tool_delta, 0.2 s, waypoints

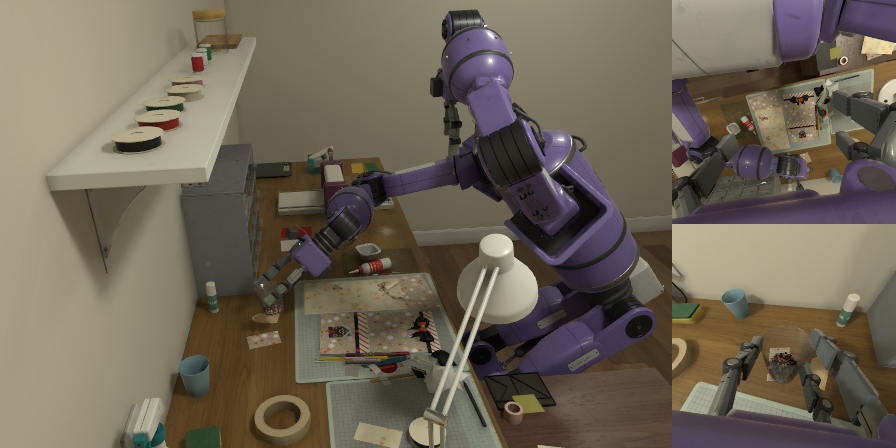R -183 750 1133, -75 59 -30, -17 27 95, 62. L 260 395 1179, 2 100 0, 8 0 -100, 128. Camera 869, -1 45 89, 100 3 0

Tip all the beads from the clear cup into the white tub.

R483531461489493513497 L500500500500500500500
